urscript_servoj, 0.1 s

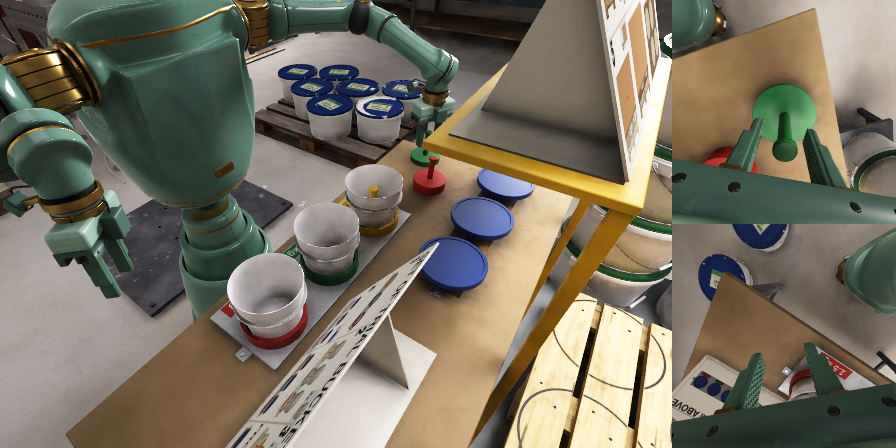R joints 116 80 -106 131 122 -110 40, 371 -360 1017, 9 -9 -99, -71 69 -13, 46. L joints 88 67 -97 80 115 -88 10, 488 477 888, -1 1 -100, 50 87 0, 46. Torso joints 327. Base. Camera 856 -422 1432, -46 57 -68, 80 60 -4
servoj([2.0275, 1.3984, -1.8586, 2.2868, 2.1233, -1.9167, 0.6968]) # right
rq_move(148) # right
servoj([1.5337, 1.1610, -1.6945, 1.4046, 1.9986, -1.5418, 0.1817]) # left
rq_move(148) # left
set_torso([0.327])
set_base([0.000, 0.000, 0.0000])

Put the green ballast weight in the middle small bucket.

servoj([1.5348, 1.1598, -1.6942, 1.4027, 2.0002, -1.5441, 0.1818]) # left
rq_move(241) # left
set_base([0.000, 0.000, -0.0003])
